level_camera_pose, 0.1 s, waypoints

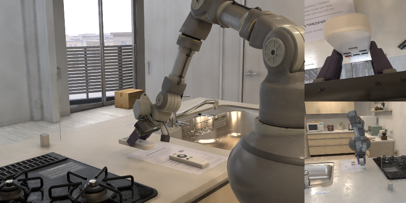R -64 394 1306, -51 73 45, -66 0 -75, 53. Camera 461, 0 19 98, 100 2 0
R484598577449573545434500425053

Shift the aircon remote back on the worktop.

R475598584448573546434500425043
